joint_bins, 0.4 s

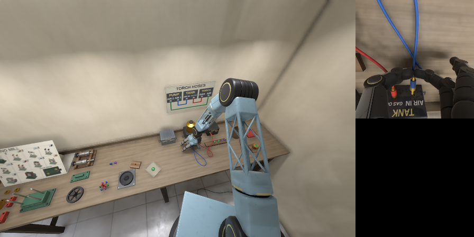R joints -12 57 12 108 -28 10 -74, 645 258 838, 8 12 -99, -48 87 7, 0, tips 0 -15 159, 30 95 176, 0 7 162, -30 94 177. Torso joints 659. Base. Head 15 45. Camera 19 225 1813, 68 19 -71, 27 -96 0

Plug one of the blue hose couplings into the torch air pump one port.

128 128 128 128 128 128 128 0 128 128 128 128 128 128 128 128 128 128 128 128 128 128 128 128 128 128
